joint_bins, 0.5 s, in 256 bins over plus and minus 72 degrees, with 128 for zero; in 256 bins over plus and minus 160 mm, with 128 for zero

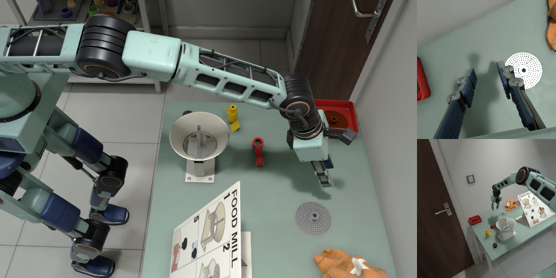R joints 14 68 25 49 -30 42 13, 824 -48 108, 43 0 -90, -6 -100 -2, 40. Torso joints 382. Camera 614 -530 888, -9 57 -82, 99 14 -2

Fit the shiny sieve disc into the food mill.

134 135 125 122 130 131 125 74 128
